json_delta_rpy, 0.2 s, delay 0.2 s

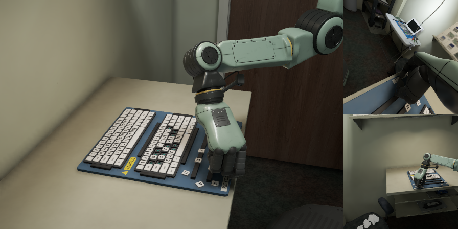R 230 531 14, 4 -3 -100, -83 55 -5, 2, tips 22 40 129, 25 69 131, 8 52 83, -13 49 74. Base. Camera -91 1157 537, 53 -70 -47, -80 -61 0

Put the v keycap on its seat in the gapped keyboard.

{"arm": {"position": {"x": 13.3, "y": -0.4, "z": 5.8}, "rotation": {"roll": 0.2, "pitch": 0.1, "yaw": -10.7}, "grip": 0.00, "middle": {"middle_x": 0.0, "middle_y": 0.5, "middle_z": -1.4}, "ring": {"ring_x": 0.0, "ring_y": 0.4, "ring_z": -1.4}}}
